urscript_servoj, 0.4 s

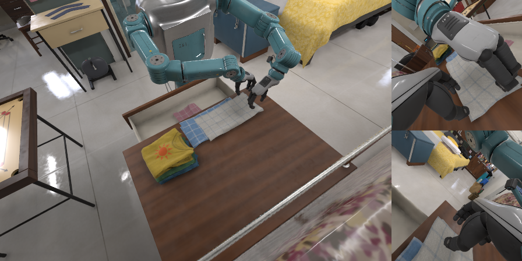R joints 98 10 -91 75 101 -52 -31, 542 83 784, 0 1 -100, 0 100 1, 44, tips 15 17 124, 21 76 125, 4 76 125. L joints 89 18 -68 53 99 -74 -62, 641 81 784, 0 0 -100, 0 100 0, 44, tips 15 -17 124, 21 -76 126, 4 -76 125. Torso joints 155. Base. Camera 1053 -409 1430, -55 21 -81, 51 85 -12
servoj([1.7053, 0.1705, -1.5952, 1.3132, 1.7648, -0.9052, -0.5478]) # right
rq_move(137) # right
set_thumb([0.015, 0.017, 0.124]) # right
set_index([0.021, 0.076, 0.125]) # right
set_middle([0.004, 0.076, 0.125]) # right
servoj([1.5585, 0.3146, -1.1910, 0.9313, 1.7362, -1.2940, -1.0825]) # left
rq_move(138) # left
set_thumb([0.015, -0.017, 0.124]) # left
set_index([0.021, -0.076, 0.126]) # left
set_middle([0.004, -0.076, 0.125]) # left
set_torso([0.155])
set_base([0.000, 0.000, 0.0000])

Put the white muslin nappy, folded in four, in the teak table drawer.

servoj([1.6413, 0.1635, -1.6020, 1.2687, 1.7505, -0.8712, -0.6046]) # right
set_thumb([0.015, 0.018, 0.124]) # right
set_middle([0.004, 0.077, 0.125]) # right
servoj([1.5197, 0.3092, -1.2264, 0.9013, 1.7637, -1.2354, -1.1372]) # left
rq_move(139) # left
set_index([0.021, -0.077, 0.125]) # left
